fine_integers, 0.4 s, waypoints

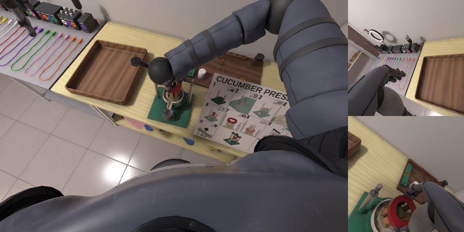R 473 -87 155, 0 0 -100, 79 -61 0, 66, tips 15 6 125, 23 87 125, 6 88 125, -10 42 56, -22 41 51. L 552 269 430, 1 0 -100, -97 -26 -1, 96, tips 15 12 123, 21 -106 124, 4 -106 125, -13 -107 122, -28 -104 102. Base. Head -12 66. Camera 108 -12 660, 40 -8 -91, -21 -98 0
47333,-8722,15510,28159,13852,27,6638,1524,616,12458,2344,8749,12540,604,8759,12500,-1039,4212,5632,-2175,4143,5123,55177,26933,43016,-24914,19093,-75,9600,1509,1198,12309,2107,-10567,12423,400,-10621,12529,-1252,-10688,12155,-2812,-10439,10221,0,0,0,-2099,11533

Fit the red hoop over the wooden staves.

47241,-8547,14843,28160,13855,27,5154,1527,2150,12345,2264,8042,12541,609,7943,12403,-1060,4238,5602,-2100,4054,5188,55124,26893,43012,-24912,19093,-72,9600,1509,1198,12309,2107,-10567,12423,400,-10621,12529,-1252,-10688,12155,-2812,-10439,10221,0,0,0,-2106,11527
